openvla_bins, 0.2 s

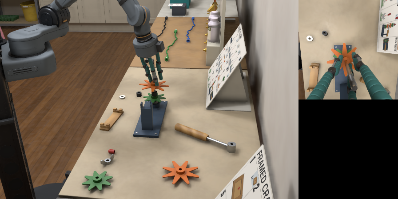R 28 -85 1581, 23 79 57, 79 -49 36, 36. Base. Camera 792, -4 -89 -46

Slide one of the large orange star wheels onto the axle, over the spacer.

128 137 133 124 125 132 62 128 128 128
